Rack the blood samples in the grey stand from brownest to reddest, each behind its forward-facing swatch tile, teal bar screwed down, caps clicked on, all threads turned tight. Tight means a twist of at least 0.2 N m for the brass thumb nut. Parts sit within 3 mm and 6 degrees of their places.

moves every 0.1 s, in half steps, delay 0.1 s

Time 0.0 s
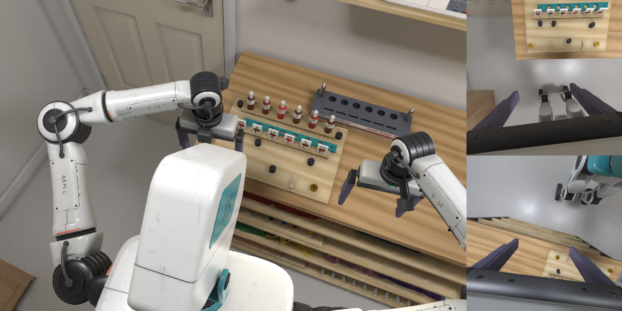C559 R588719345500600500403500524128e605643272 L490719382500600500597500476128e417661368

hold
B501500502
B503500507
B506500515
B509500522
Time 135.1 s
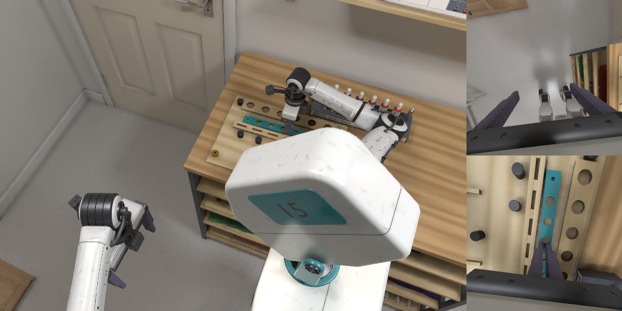C559 R554788450500600500535500594006e615726406 L448719315500600500538500593128e451662241

R501506502
R502506506
R503506508
R503506508
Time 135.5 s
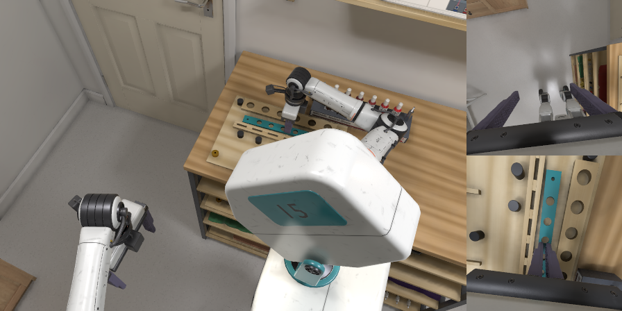C559 R555788451500600500535500594006e615726407 L448719315500600500538500593128e451662241

hold
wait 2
R502502499
R502498499
R506492498
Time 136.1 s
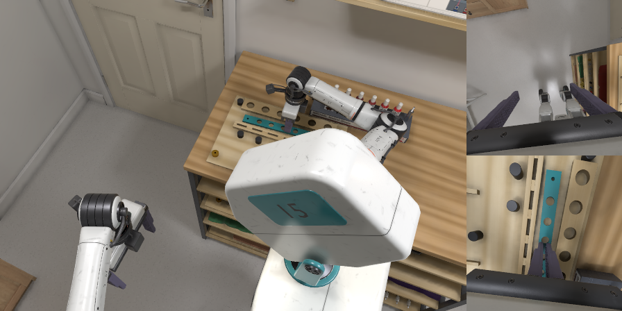C559 R555788452500600500535500594006e615726407 L448719315500600500538500593128e451662241

R508488497500498500528
R506490498
hold
R500498500
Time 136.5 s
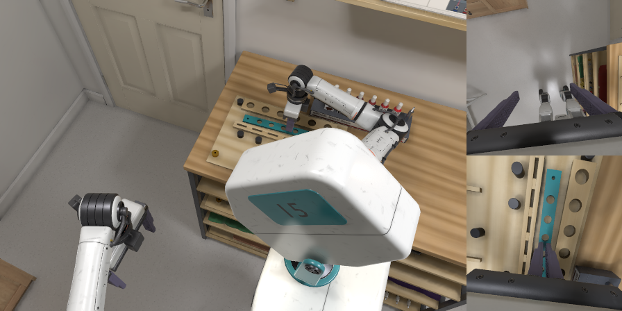C559 R556786451500600500534500594021e616726406 L448719315500600500538500593128e451662241

hold
hold
hold
R500506500
R500512500
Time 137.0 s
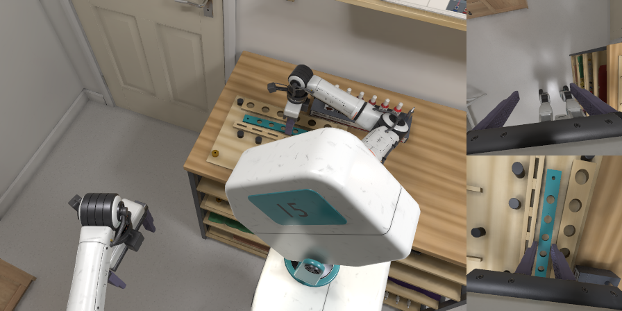C559 R556786451500600500534500594034e616726406 L448719315500600500538500593128e451662241

R500514500
R500512500
hold
R500502500
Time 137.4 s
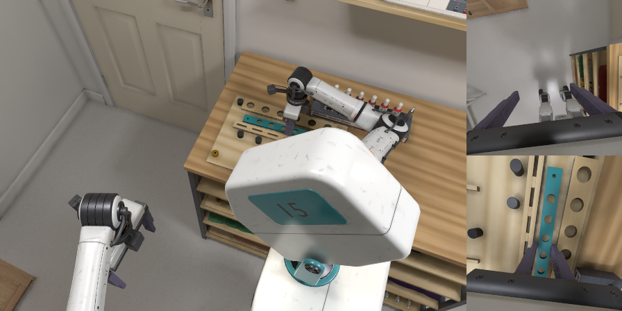C559 R556789451500600500534500594034e616727406 L448719315500600500538500593128e451662241

hold
hold
R500504500
R500506500500500500465
hold
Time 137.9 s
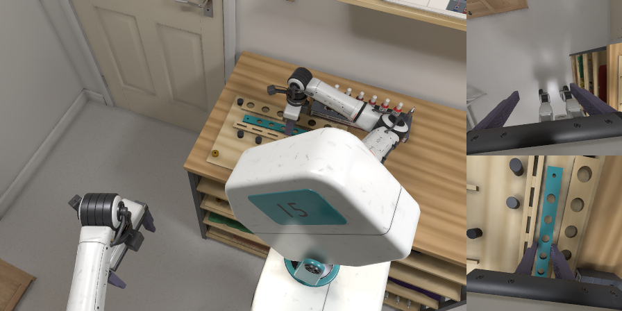C559 R556790451500600500534500594034e616727406 L448719315500600500538500593128e451662241

R500502500
hold
R502496499
R504470501
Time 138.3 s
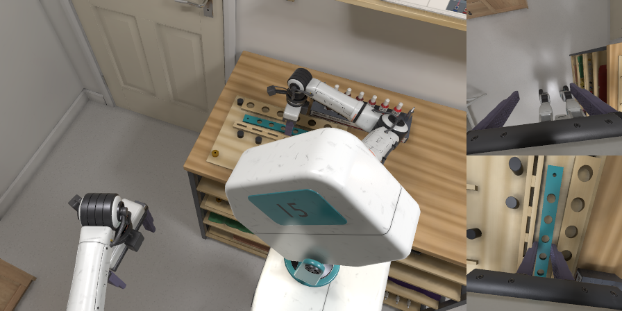C559 R556790451500600500534500594031e616727406 L448719315500600500538500593128e451662241

R512444504
R543442513
R576454522
R590462528
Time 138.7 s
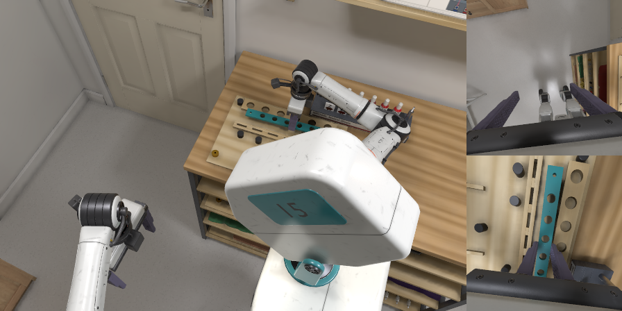C559 R560781453500600500534500594031e617726405 L448719315500600500538500593128e451662241

R593464529499502498500
R593464531
R593464531
R593464531501502497500
